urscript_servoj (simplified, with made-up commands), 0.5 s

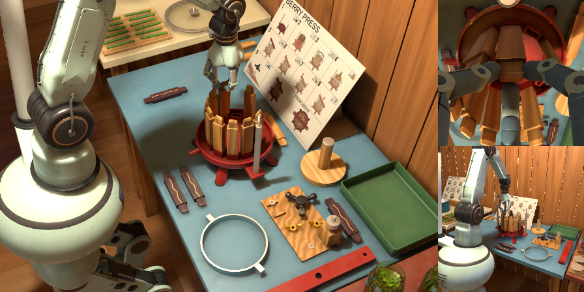R joints -8 11 112 -2 47 41, 411 60 218, 0 0 -100, 86 -52 0, 16, tips 0 -20 146, 17 10 146, -8 4 141. Torso joints 253. Base. Camera -53 -915 1136, 28 62 -73, 91 -42 -1
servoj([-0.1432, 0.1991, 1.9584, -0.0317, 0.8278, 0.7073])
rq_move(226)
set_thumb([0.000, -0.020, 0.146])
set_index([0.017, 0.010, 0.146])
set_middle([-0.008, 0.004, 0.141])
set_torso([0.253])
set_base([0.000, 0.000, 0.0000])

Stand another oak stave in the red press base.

servoj([-0.1560, 0.2273, 1.9654, -0.0270, 0.7987, 0.7267])
rq_move(219)
set_thumb([0.000, -0.022, 0.146])
set_index([0.020, 0.011, 0.146])
set_middle([-0.010, 0.005, 0.141])
